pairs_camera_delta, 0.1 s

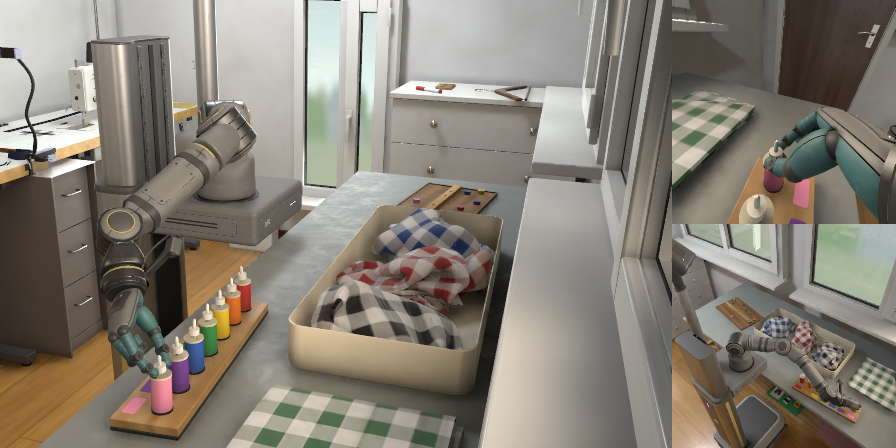R -242 192 939, 57 82 4, -33 27 -90, 6, tips 16 26 104, 13 53 106, 6 37 53. Base. Camera 580, 2 -95 -32

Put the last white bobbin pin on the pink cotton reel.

position x=+0 y=+0 z=+0 grip=+8 thumb thumb_x=-1 thumb_y=-6 thumb_z=+0 index index_x=+0 index_y=+6 index_z=-1 middle middle_x=+0 middle_y=-1 middle_z=+2 | base forward=+0 left=+0 turn_left=+0.0
